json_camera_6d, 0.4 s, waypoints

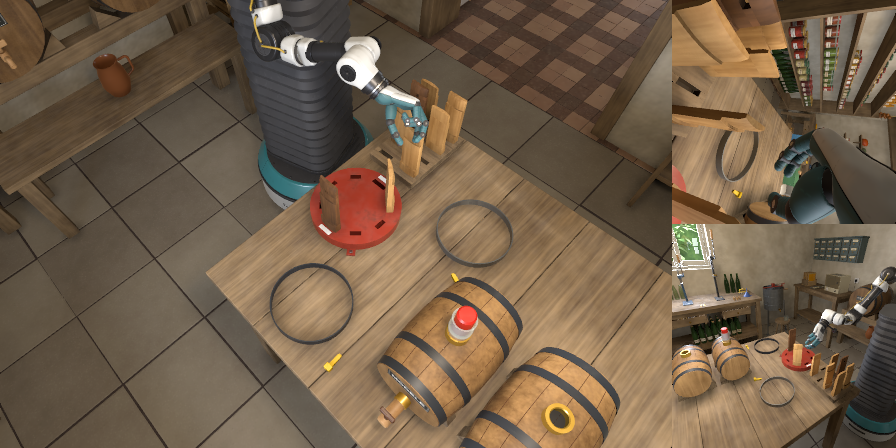R 181 -214 1191, 18 97 18, 98 -20 8, 26, tips 15 26 124, 24 67 126, 6 67 125, -10 40 66, -21 39 60. Base. Camera 1909, -5 -52 -85
{"arm": {"position": [0.181, -0.214, 1.191], "rotation": [-0.110, -0.164, 0.980, 0.977, -0.198, 0.077], "gripper": 0.026, "thumb": [0.015, 0.026, 0.124], "index": [0.024, 0.067, 0.126], "middle": [0.006, 0.067, 0.125], "ring": [-0.010, 0.040, 0.066], "little": [-0.021, 0.039, 0.060]}, "base": [0.000, 0.000, 0.000]}

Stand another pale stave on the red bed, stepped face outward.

{"arm": {"position": [0.266, -0.315, 1.247], "rotation": [-0.442, -0.173, 0.880, 0.791, -0.537, 0.292], "gripper": 0.026, "thumb": [0.015, 0.027, 0.124], "index": [0.024, 0.067, 0.126], "middle": [0.006, 0.067, 0.125], "ring": [-0.010, 0.040, 0.066], "little": [-0.021, 0.039, 0.059]}, "base": [0.000, 0.000, 0.000]}
